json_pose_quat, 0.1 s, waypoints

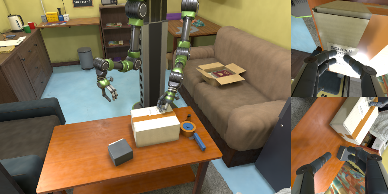R 367 -532 254, 52 25 -82, 66 49 57, 40, tips 0 -29 146, 12 28 147, -12 28 146. L 497 -235 172, -25 -44 -86, 96 -21 -17, 16, tips 0 18 147, 12 -15 146, -12 -14 146. Base. Camera 1362 -711 956, -75 32 -58, 40 92 -2
{"right": {"position": [0.367, -0.532, 0.254], "rotation": [0.179, 0.441, 0.845, 0.242], "gripper": 0.040, "thumb": [0.000, -0.029, 0.146], "index": [0.012, 0.028, 0.147], "middle": [-0.012, 0.028, 0.146]}, "left": {"position": [0.497, -0.235, 0.172], "rotation": [0.090, 0.738, 0.623, -0.244], "gripper": 0.016, "thumb": [0.000, 0.018, 0.147], "index": [0.012, -0.015, 0.146], "middle": [-0.012, -0.014, 0.146]}, "base": [0.000, 0.000, 0.000]}

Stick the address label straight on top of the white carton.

{"right": {"position": [0.368, -0.532, 0.254], "rotation": [0.179, 0.434, 0.849, 0.244], "thumb": [0.000, -0.029, 0.145]}, "left": {"position": [0.502, -0.190, 0.166], "rotation": [0.083, 0.737, 0.626, -0.241], "gripper": 0.018, "thumb": [0.000, 0.020, 0.147], "middle": [-0.012, -0.015, 0.146]}, "base": [0.000, 0.000, 0.001]}
